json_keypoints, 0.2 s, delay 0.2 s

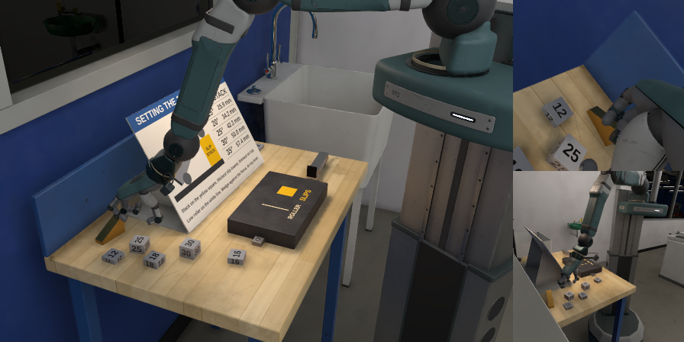R 471 -448 931, -2 -1 -100, 68 -73 -1, 30, tips 16 16 107, 16 78 108, 6 44 74. Base. Camera 865 509 1596, -54 -70 -46, -80 60 2
{"arm": {"points": [473.4, -446.0, 1050.9, 453.6, -429.3, 931.1, 487.8, -465.8, 930.8], "thumb": [16.0, 16.0, 107.0], "index": [15.8, 78.1, 107.7], "middle": [6.2, 43.7, 74.0]}, "base": [0.0, 0.0, 0.000]}

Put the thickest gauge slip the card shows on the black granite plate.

{"arm": {"points": [471.5, -446.6, 1041.9, 452.9, -430.2, 921.8, 486.9, -467.1, 922.0], "thumb": [15.8, 15.7, 106.9], "index": [15.5, 78.1, 107.6], "middle": [6.2, 43.9, 74.3]}}
